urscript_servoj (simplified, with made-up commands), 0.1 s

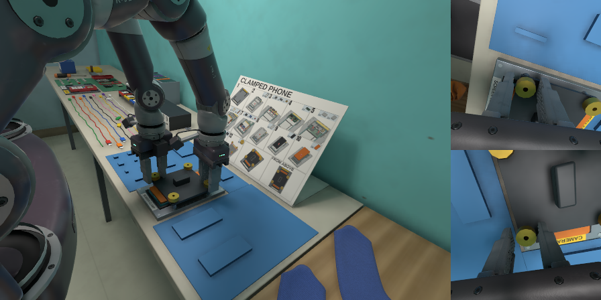R joints -24 35 30 79 0 36 27, 460 -10 45, 0 0 -100, 5 100 0, 35. L joints -17 17 37 109 0 17 -66, 357 100 44, 0 0 -100, 99 14 0, 35. Torso joints 680. Base. Camera 137 -439 421, 58 67 -46, 78 -62 8
right: servoj([-0.4206, 0.6122, 0.5175, 1.3813, -0.0011, 0.6312, 0.4688])
right: rq_move(160)
left: servoj([-0.2914, 0.2967, 0.6540, 1.8951, 0.0057, 0.2932, -1.1442])
left: rq_move(161)
set_torso([0.680])
set_base([0.000, 0.000, 0.0000])

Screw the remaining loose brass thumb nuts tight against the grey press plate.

right: servoj([-0.4217, 0.6137, 0.5163, 1.3797, -0.0013, 0.6338, 0.4351])
left: servoj([-0.2925, 0.2969, 0.6533, 1.8948, 0.0084, 0.2950, -1.1109])
left: rq_move(144)
